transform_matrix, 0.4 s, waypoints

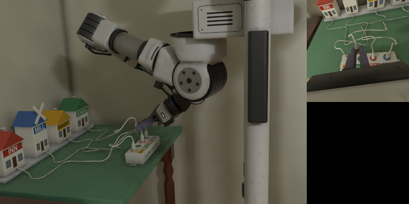R 477 -268 902, 86 4 -51, 5 -100 0, 10. Base. Camera 140 904 1251, 23 -95 -21, -97 -22 -6
matrix: 0.512 0.052 0.857 0.477 0.031 -0.999 0.042 -0.268 0.858 0.005 -0.513 0.902; gripper: 0.010
base: 0.000 0.000 0.000

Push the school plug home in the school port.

matrix: 0.493 0.060 0.868 0.476 0.036 -0.998 0.048 -0.265 0.869 0.008 -0.494 0.890; gripper: 0.000
